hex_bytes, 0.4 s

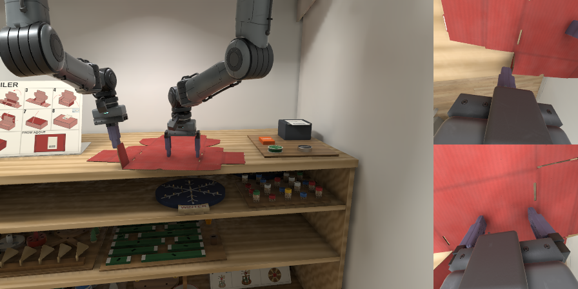R -121 307 1099, 1 99 13, 100 0 -6, 94. L -329 250 1002, 14 99 -1, 99 -14 -6, 0. Base. Camera 324, 0 24 97, 100 0 0

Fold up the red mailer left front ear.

7FF809800800800800000808AB09F8857804800FFF800800800
